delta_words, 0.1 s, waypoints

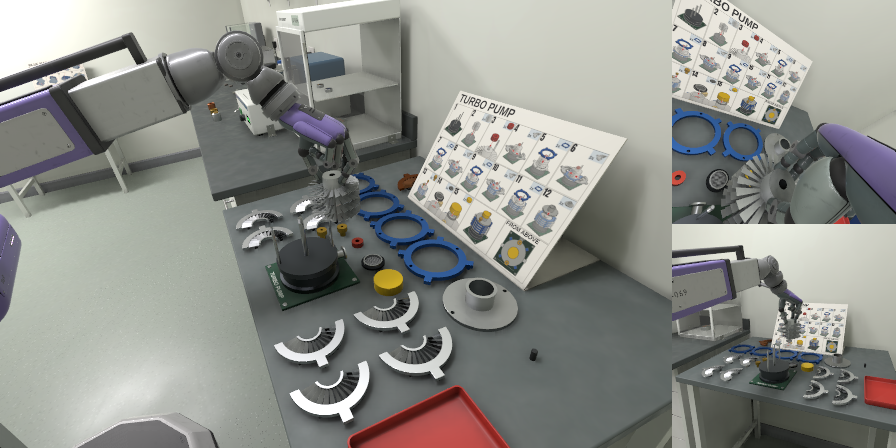R -38 275 586, 0 100 0, 98 0 -17, 25, tips 14 28 122, 23 69 123, 4 68 122, -8 29 64, -17 31 56. Base. Camera 516, -6 54 84, 99 11 0

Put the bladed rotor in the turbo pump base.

R left 55 up 8 away 16 cw 2 tipleft 1 close 14t506539478i497475492m501480491r500500498l501500501 B500501500
